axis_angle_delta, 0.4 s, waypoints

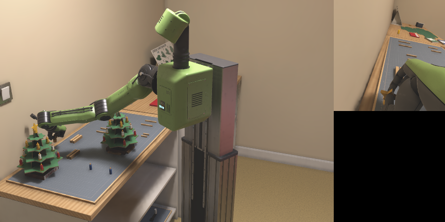R 363 -672 75, 9 -37 -92, -94 -33 4, 0, tips 18 37 107, 19 54 108, 7 45 63, -11 43 56. Base. Camera 940 1090 949, -55 -74 -38, -80 60 -1

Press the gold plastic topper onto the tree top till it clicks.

position: 2.6 1.8 8.0; rotation: -0.54 -0.09 0.84 14.5; thumb: 0.4 2.5 -1.9; index: 0.6 -2.3 -2.0; middle: 0.0 0.0 0.0; ring: 0.0 0.0 0.0
